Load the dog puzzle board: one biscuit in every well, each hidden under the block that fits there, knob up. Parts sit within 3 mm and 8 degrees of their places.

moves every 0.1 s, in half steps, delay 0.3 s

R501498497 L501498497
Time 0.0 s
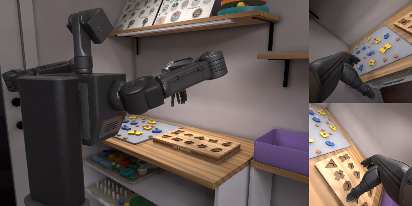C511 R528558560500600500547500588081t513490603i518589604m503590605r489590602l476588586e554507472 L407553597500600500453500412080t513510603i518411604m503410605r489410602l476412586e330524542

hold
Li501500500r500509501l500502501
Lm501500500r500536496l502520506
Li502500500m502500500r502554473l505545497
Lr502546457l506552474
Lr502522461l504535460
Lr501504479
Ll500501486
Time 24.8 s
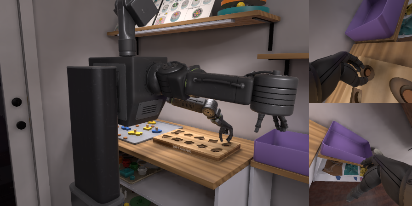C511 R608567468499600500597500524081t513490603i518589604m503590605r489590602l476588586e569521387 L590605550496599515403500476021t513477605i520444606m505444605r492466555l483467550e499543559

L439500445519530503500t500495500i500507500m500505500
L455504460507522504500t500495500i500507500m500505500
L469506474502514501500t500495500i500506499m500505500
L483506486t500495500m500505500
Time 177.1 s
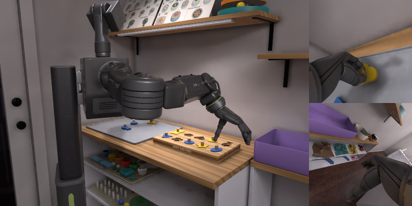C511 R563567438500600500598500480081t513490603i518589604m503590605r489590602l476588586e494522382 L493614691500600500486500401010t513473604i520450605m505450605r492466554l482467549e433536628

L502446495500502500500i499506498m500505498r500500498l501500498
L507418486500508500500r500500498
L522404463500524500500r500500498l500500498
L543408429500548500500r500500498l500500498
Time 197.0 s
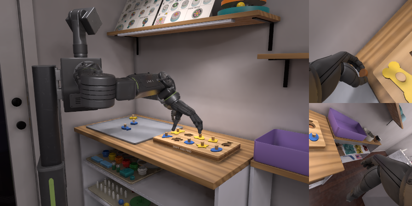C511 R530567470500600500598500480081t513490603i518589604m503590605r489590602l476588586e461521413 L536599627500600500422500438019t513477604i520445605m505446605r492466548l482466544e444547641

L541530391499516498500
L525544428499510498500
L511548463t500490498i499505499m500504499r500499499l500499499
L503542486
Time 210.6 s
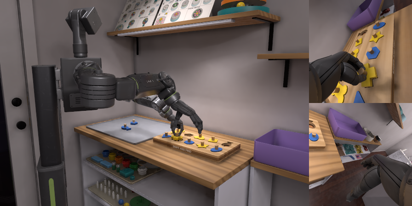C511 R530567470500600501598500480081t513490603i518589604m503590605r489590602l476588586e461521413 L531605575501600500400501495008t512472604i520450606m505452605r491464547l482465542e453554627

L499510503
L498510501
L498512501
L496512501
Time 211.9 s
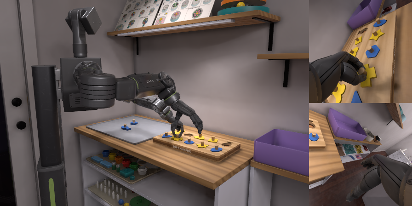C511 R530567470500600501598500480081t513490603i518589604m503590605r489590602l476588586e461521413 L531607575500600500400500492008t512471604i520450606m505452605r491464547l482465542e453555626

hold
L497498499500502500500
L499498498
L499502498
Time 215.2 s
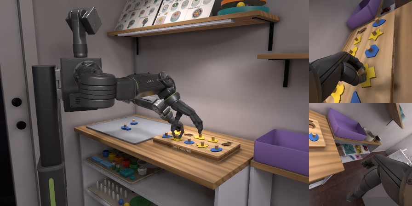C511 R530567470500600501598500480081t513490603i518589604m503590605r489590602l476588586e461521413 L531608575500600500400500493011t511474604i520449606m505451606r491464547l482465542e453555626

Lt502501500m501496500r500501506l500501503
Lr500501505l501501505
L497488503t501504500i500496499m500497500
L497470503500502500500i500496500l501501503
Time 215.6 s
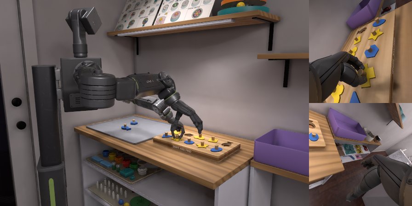C511 R530567470500600501598500480081t513490603i518589604m503590605r489590602l476588586e461521413 L531608575500600500400500493020t511477604i520445606m505444605r491465548l482466544e453556626

L495452521500498500500r500500502
L492444550500490500500l500500501
L487452591500478500500
L479470631500468500500e453476566
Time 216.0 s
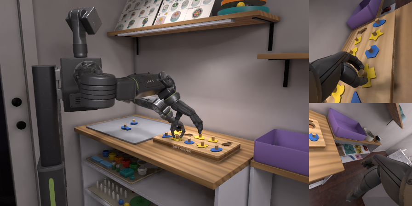C511 R531567470500600501598500480081t513490603i518589604m503590605r489590602l476588586e461521413 L532607575500600500400500493026t512480604i520442605m505441605r491466553l482467549e453555626

L468486659500460500500e436480572
L456496678500454500500e422480576
L444498685500452500500e413480575
L433500685500450500500e408476571
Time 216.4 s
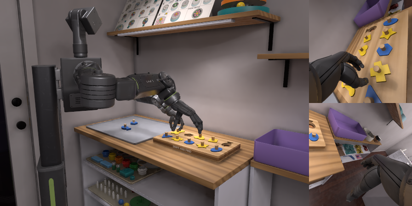C511 R531567470500600501598500480081t513490603i518589604m503590605r489590602l476588586e461521413 L530599587500600500401500484029t512481604i520440606m505440605r492466555l482467550e449551633

L423498681500450500500
L413498676500450500500
L402500672500450500500
L394500667503450501500
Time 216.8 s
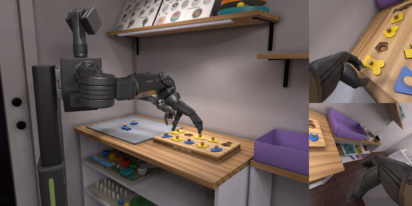C511 R530567470500600501598500480081t513490603i518589604m503590605r489590602l476588586e461521413 L522599616500600500409500459029t512481604i520440606m505440605r492466555l482467550e436548646

L383500660503450501500e397456538
L375498652503450501500
L365498643501448502500
L358498636500448500500
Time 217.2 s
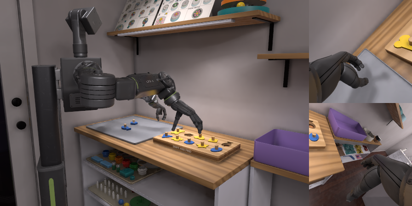C511 R530567470500600501598500480081t513490603i518589604m503590605r489590602l476588586e461521413 L508599644500600499424500435029t512481604i520440606m505440605r492466555l482467550e418544655

L353498624500450500500
L356498610500452500500
L370508590501458502500
L390522569501464502500
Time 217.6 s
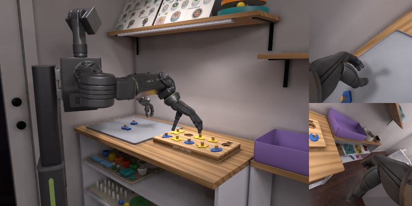C511 R530567470500600501598500480081t513490603i518589604m503590605r489590602l476588586e461521413 L487599668500600499446500416029t512481604i520440606m505440605r492466555l482467550e401535660

L420536547501474502500
L452542525
L478536511
hold
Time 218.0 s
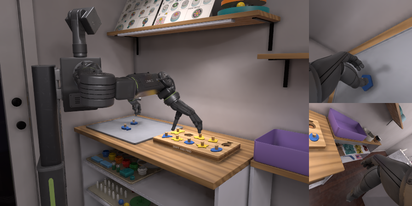C511 R530567470500600501598500480081t513490603i518589604m503590605r489590602l476588586e461521413 L465600685500600499468500405029t512481604i520440606m505440605r492466555l482467550e387527660

hold
hold
hold
L497500499
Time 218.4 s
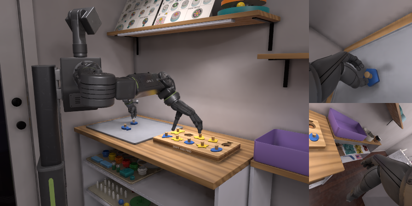C511 R530567470500600500598500480081t513490603i518589604m503590605r489590602l476588586e461521413 L459606688500600499474499403029t512481604i520440606m505440605r492466555l482467550e386527660

hold
L497508499
L499522498
L499534498t500494500i500507500m500505500
L499538498t500489500i500512500m500511500
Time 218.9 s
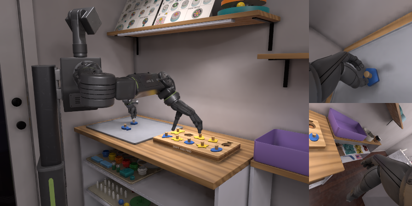C511 R530567470500600500598500480081t513490603i518589604m503590605r489590602l476588586e461521413 L459607688500600500474500403029t512481604i520440606m505440605r492466555l482467550e386527660

L499530498t500493500i500505499m500507500
L497516499t501495499i500503499m500502499
Lt501491497i499505498m500503498r500500498l500500498
Lt501491497l501500498
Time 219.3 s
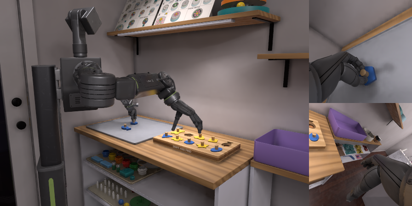C511 R530567470500600500598500480081t513490603i518589604m503590605r489590602l476588586e461521413 L459612688500600499474499403015t512475604i520447606m505446605r492466555l482467550e387529660

Lt500494498i499504499m500503499r500500498
Lr500500498l501499498
Lr500500498
Lr500500498l500500498
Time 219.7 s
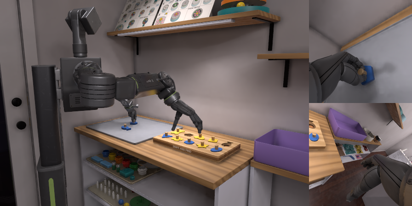C511 R530567470500600500598500480081t513490603i518589604m503590605r489590602l476588586e461521413 L459613688500600500474500403010t513471603i520449605m505448604r492466553l482467548e388530660

Lr500500498l500500498
hold
L499500498r500500498l500500498
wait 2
L499482498t501495499r500499498l500499499
L500460496
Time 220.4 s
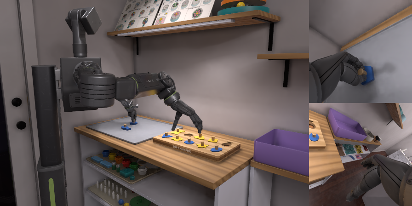C511 R530567470500600500598500480081t513490603i518589604m503590605r489590602l476588586e461521413 L459614688500600500474500403010t512472603i519449605m505448604r492466550l482467545e388531660

L507428491500504500500
L517406478500508500500
L547402449500520500500
L575416419500534500500t501493498i500504499r500499499l500499500
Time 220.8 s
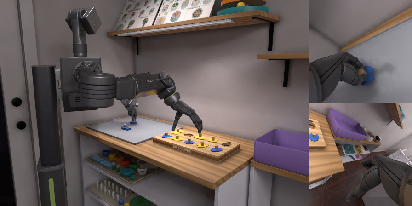C511 R530567470500600500598500480081t513490603i518589604m503590605r489590602l476588586e461521413 L460610687500600500474500403010t512472604i519449605m505448604r492465548l482466543e387530660

L605444390500546500500t502492498i500505499m500503500
L622468374500552500500t502491497m500504499e572540504
L631486364500556500500i499506498
L634492361500558500500t501491497i499507498m499505498
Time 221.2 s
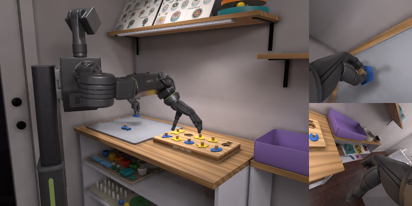C511 R530567470500600500598500480081t513490603i518589604m503590605r489590602l476588586e461521413 L468596679500600500463500407010t512471604i520449605m505448604r492464547l482465543e386526660

L634496359499560498500t501492498i499506498m499504499
L632498360499558498500t501491497i499506498m500504498
L632498360499558498500
L634498359499558498500t501490497i498507498e627542456
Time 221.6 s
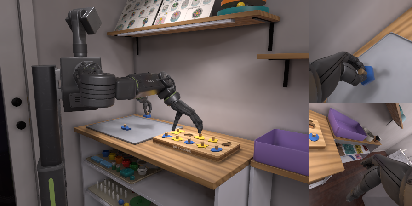C511 R530567470500600500598500480081t513490603i518589604m503590605r489590602l476588586e461521413 L489593657499600500436499423009t513471604i520449605m505449604r492464547l482465543e400534660

L634498359499558498500e630530449
L634498359499558498500e632522437
L634498359499558498500e630516427
L633498362499558498500e629506417
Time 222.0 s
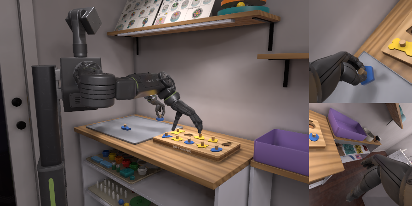C511 R530567470500600500598500480081t513490603i518589604m503590605r489590602l476588586e461521413 L511593635499600500415499448009t513471604i520450605m505449604r492464547l482465543e419542655

L626500367499556498500
L615508377499550498500
L591526404499540498500
L567546431499530496500
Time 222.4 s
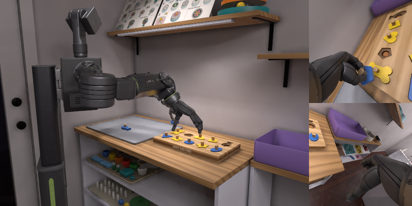C511 R530567470500600500598500480081t513490603i518589604m503590605r489590602l476588586e461521413 L533593612499600500402499478009t513471604i520450605m505449604r492464547l482465543e441545644

L537554462
L515552483
L503540497499502498500
L498526501t501492498i499506498m500503499
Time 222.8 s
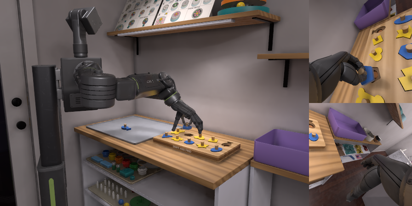C511 R531567470500600501598500480081t513490603i518589604m503590605r489590602l476588586e461521413 L549597596499600500400499501009t513471604i520450605m505449604r492464547l482465543e456546630

L498514501t501494499i499505499m500502500
L497508503i499505498
hold
Lt501493498
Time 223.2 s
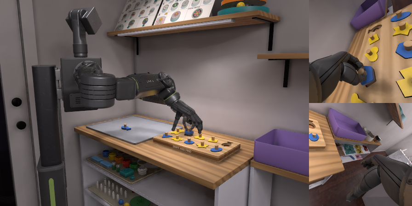C511 R530567470500600501598500480081t513490603i518589604m503590605r489590602l476588586e461521413 L550604595500600500400500503009t513471604i520450605m505449604r492464547l482465543e458549625

hold
hold
hold
hold
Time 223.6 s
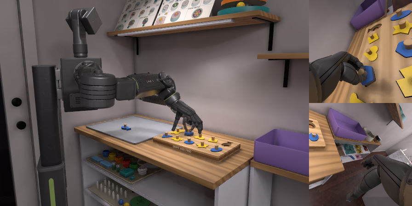C511 R530567470500600501598500480081t513490603i518589604m503590605r489590602l476588586e461521413 L550605595500600500400500503010t513472604i520450605m505449605r492464547l482465543e458549625

L496498501
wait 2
L496498501500498500500
L497500503500492500500
L497502503500484500500
L497504503
L497504503500490500500
L496504501
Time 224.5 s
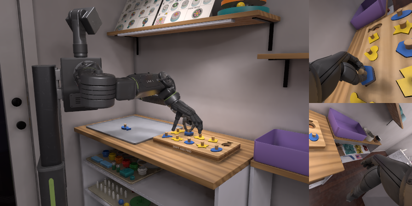C511 R530567470500600501598500480081t513490603i518589604m503590605r489590602l476588586e461521413 L550605595500600500400500502009t513472604i520450605m505449605r492464547l482465543e458550625

L498506501
L498508501
L498510501
L496510501
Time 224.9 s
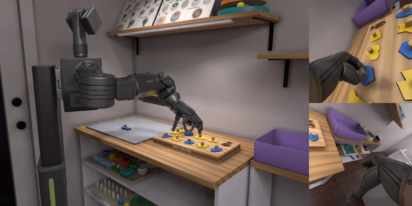C511 R531567470500600501598500480081t513490603i518589604m503590605r489590602l476588586e461521413 L550606595500600500400500495009t513472604i520450605m505449605r492464547l482465543e458550624

L496510501
hold
hold
hold
